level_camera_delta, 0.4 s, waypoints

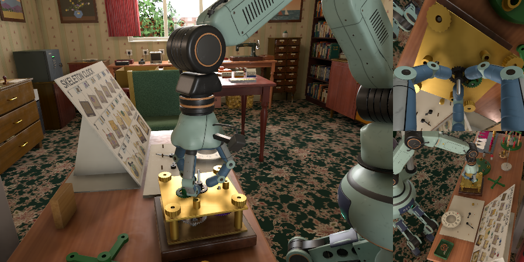R -1 275 460, 1 100 -1, -98 0 -21, 24, tips 0 -20 133, 17 10 133, -17 10 132. Base. Camera 360, -1 33 94, 100 2 0

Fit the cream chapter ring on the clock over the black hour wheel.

R500436500500500500501t500501499i500500500m500500500
